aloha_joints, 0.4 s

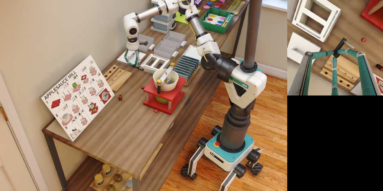R joints 46 130 -52 94 -60 78 134, 305 -653 873, -9 -2 -100, 94 32 -9, 18, tips 0 -12 198, 15 8 199, -15 7 199. Torso joints 156. Base. Camera 1375 553 2119, -50 -53 -69, -73 69 0
[0.794, 2.269, -0.915, 1.644, -1.045, 1.369, 2.338, 0.10, 0.000, -0.012, 0.198, 0.015, 0.008, 0.199, -0.015, 0.007, 0.199, 0.156, 0.000, 0.000, 0.000]

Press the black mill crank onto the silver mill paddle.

[1.245, 2.331, -1.317, 1.855, -0.920, 1.047, 2.194, 0.02, 0.000, -0.012, 0.199, 0.005, 0.006, 0.196, -0.004, 0.007, 0.196, 0.156, 0.000, 0.000, 0.000]
